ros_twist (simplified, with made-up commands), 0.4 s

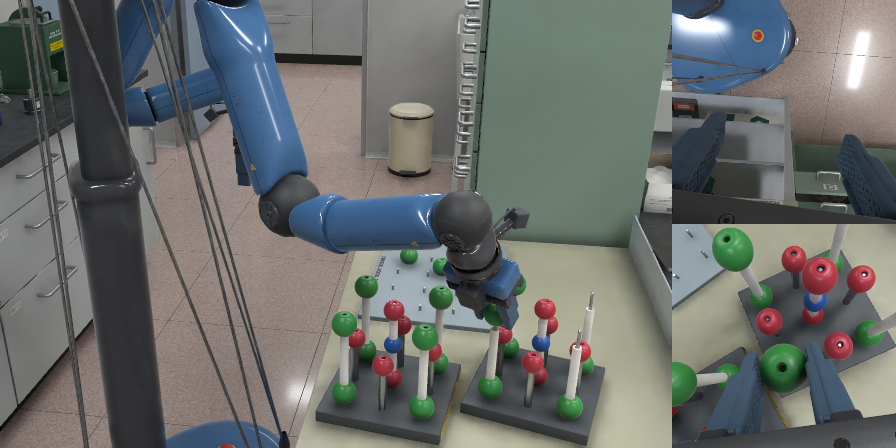R 405 -536 170, 44 29 -85, 55 -83 0, 37. L 196 216 148, 0 0 -100, 54 84 0, 94. Base. Camera -114 -1432 761, 27 87 -41, 96 -29 0

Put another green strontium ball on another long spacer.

right_twist: {linear: {x: 0.001, y: 0.001, z: -0.016}, angular: {x: 0.00, y: 0.00, z: 0.00}}
right_gripper: {position: 0.052}
left_twist: {linear: {x: 0.000, y: 0.000, z: 0.000}, angular: {x: 0.00, y: 0.00, z: 0.00}}
left_gripper: {position: 0.094}
cmd_vel: {linear: {x: 0.000, y: 0.000}, angular: {z: 0.000}}
